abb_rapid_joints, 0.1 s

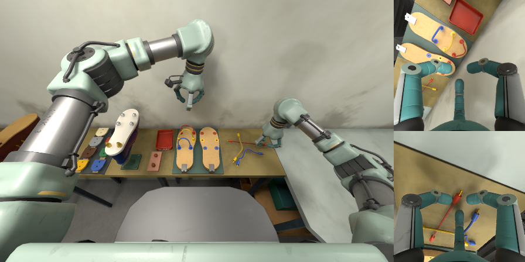R joints 50 48 -47 92 108 -126 -94, 505 -353 17, -1 -1 -100, -99 17 1, 29, tips 0 -23 133, 19 11 133, -20 11 132. L joints 100 8 -89 73 141 -132 -5, 553 36 237, 4 19 -98, 46 87 18, 30, tips 0 23 133, 20 -11 132, -20 -11 132. Torso joints 369. Base. Head 0 49. Camera 105 -2 581, 66 0 -75, 0 -100 0
T_ROB_R: MoveAbsJ [49.8,47.7,-47.3,91.9,108.2,-125.9,-94.0], vmax, fine, tool0;
T_ROB_R: g_MoveTo 29.3;
T_ROB_R: Set_thumb [0.0,-22.9,132.5];
T_ROB_R: Set_index [19.4,11.1,132.8];
T_ROB_R: Set_middle [-19.6,11.4,132.3];
T_ROB_L: MoveAbsJ [100.4,7.5,-88.6,73.2,140.6,-131.8,-4.5], vmax, fine, tool0;
T_ROB_L: g_MoveTo 30.2;
T_ROB_L: Set_thumb [0.0,23.3,132.6];
T_ROB_L: Set_index [19.6,-11.4,132.5];
T_ROB_L: Set_middle [-20.3,-11.5,132.4];
Set_torso [369.2];
Set_base [0.0,0.0,0.0];
Set_head [0.0,48.7];

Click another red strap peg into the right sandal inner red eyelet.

T_ROB_R: MoveAbsJ [47.5,46.6,-46.5,90.5,104.7,-124.0,-97.3], vmax, fine, tool0;
T_ROB_R: g_MoveTo 29.4;
T_ROB_R: Set_thumb [0.0,-23.2,132.7];
T_ROB_R: Set_index [19.6,11.1,132.9];
T_ROB_R: Set_middle [-19.7,11.3,133.1];
T_ROB_L: Set_thumb [0.0,23.2,132.6];
T_ROB_L: Set_index [20.3,-11.4,132.0];
T_ROB_L: Set_middle [-20.5,-11.5,132.4];
Set_base [-0.1,-0.1,0.0];
